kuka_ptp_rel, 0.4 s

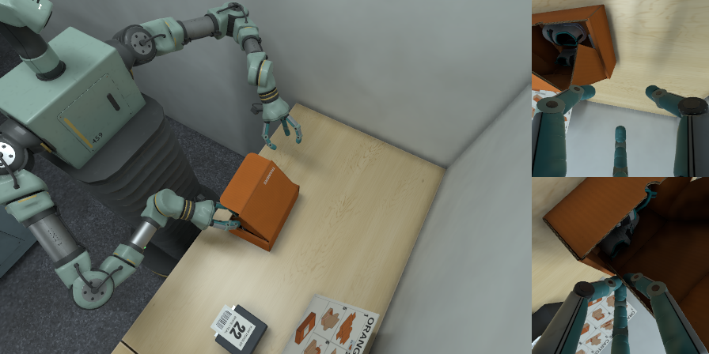R joints 54 26 -100 119 14 -84 102, 477 24 138, 75 40 -52, 40 34 85, 0, tips 0 -6 146, 10 6 149, -5 3 145. L joints 33 72 -41 123 81 -73 8, 478 338 222, 52 -21 -83, -38 81 -45, 81, tips 0 49 147, 42 -24 147, -42 -24 147. Torso joints 485. Base. Camera 777 -198 1111, -28 37 -88, 84 53 -4

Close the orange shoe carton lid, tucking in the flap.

R: PTP_REL {A1 0.08, A2 0.05, A3 0.06, A4 0.16, A5 0.16, A6 -0.10, A7 -0.02}
R: GRIP(13.5)
L: PTP_REL {A1 10.15, A2 -4.43, A3 -1.60, A4 -5.95, A5 20.96, A6 -17.07, A7 -31.26}
L: GRIP(81.3)
SET_torso({t1 -1.1})
